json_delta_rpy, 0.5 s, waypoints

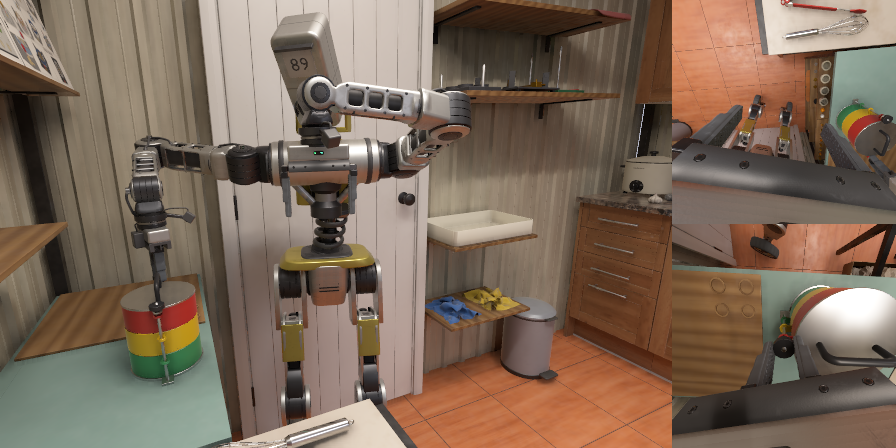R 216 -422 182, 0 0 -100, 83 56 0, 27. L 403 -31 364, 0 0 -100, 0 -100 0, 110. Base. Camera 1109 -59 503, -97 8 -23, 9 100 -3

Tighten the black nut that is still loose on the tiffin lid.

{"right": {"position": {"x": 0.5, "y": 0.2, "z": -0.1}, "rotation": {"roll": 0.0, "pitch": 0.0, "yaw": -54.4}, "grip": 0.19}}
